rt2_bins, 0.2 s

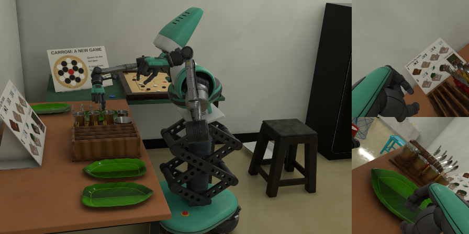R 498 -215 36, 0 27 -96, 0 96 27, 26, tips 15 26 124, 24 67 125, 6 67 125, -10 40 66, -21 39 60. L 370 330 350, 47 -9 -88, -87 14 -48, 8, tips 15 -30 125, 15 -63 126, 7 -44 74, -10 -40 66, -21 -39 59. Base. Camera 673 1929 816, -26 -90 -36, -96 26 4

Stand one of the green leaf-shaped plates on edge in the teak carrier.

0 128 128 123 128 128 128 186 128 128 128 128 128 128 128 128 128 128 128 128 128 128 128 128 128 128 128 128 128 232 128 128 128 128 128 128 128 128 128 128 128 128 128 128 128 128 128 128
